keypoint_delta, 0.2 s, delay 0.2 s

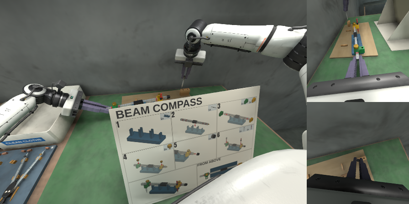R 184 302 567, 10 91 41, 97 1 -26, 11. L -239 390 378, 78 57 24, 29 0 -96, 10. Base. Head -25 42. Camera 462, 0 67 75, 100 0 0

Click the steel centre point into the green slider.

R424461455499499498478499509 L500501500497499508503499489 B500500500
